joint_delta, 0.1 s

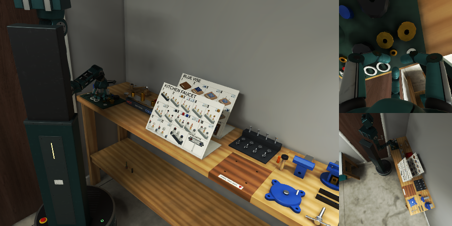R joints 31 -4 111 16 -70 156, 383 -151 36, 0 0 -100, -99 14 0, 27, tips 0 -22 136, 18 10 136, -19 11 136. Torso joints 833. Base. Camera -1285 -526 791, 89 -6 -45, -4 -100 5

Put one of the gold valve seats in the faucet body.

R493497473490530507494t500503498i495497497m505497497 B500500500
